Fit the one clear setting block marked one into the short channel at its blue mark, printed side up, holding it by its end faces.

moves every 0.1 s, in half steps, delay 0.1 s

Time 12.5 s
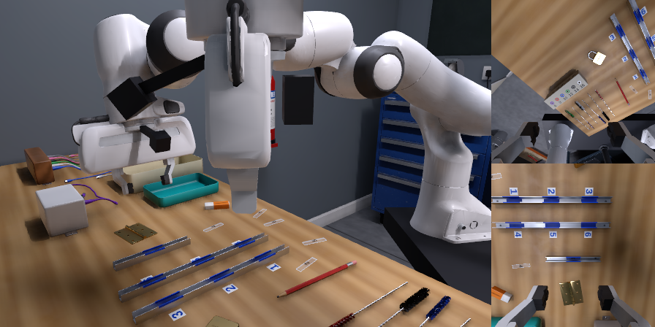C517 R453555393516597480421500438058e556509445 L497527319500600500504500600080e613453294

hold
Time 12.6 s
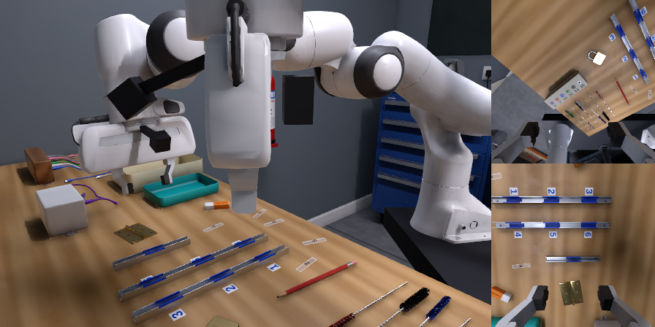C517 R453555393516597480421500438058e556509445 L497527319500600500504500600080e613453294

done
